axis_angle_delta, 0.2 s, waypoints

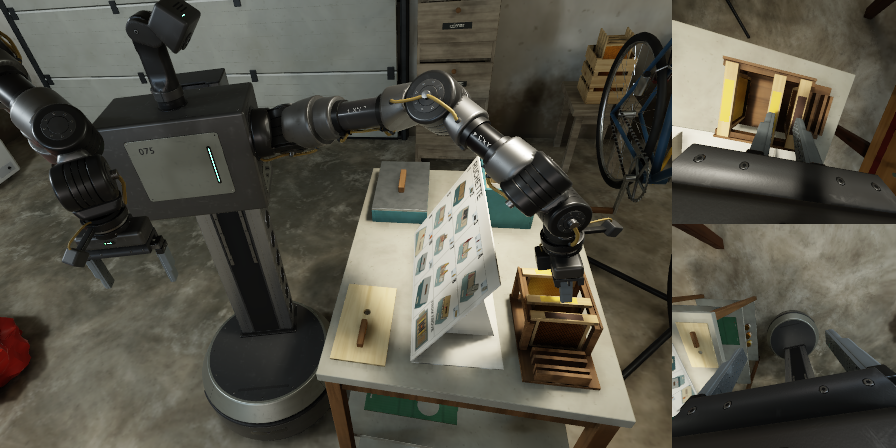R 458 -10 310, 0 0 -100, 0 -100 0, 110. L 466 784 161, 4 23 -97, 97 -23 -1, 27. Base. Camera 1011 381 846, -77 -3 -64, 4 99 -10

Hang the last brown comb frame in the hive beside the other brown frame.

right position: -0.1 0.0 0.0
left position: 2.4 -0.4 0.0; rotation: 0.31 -0.85 -0.42 0.4
base: 0.0 0.0 0.0
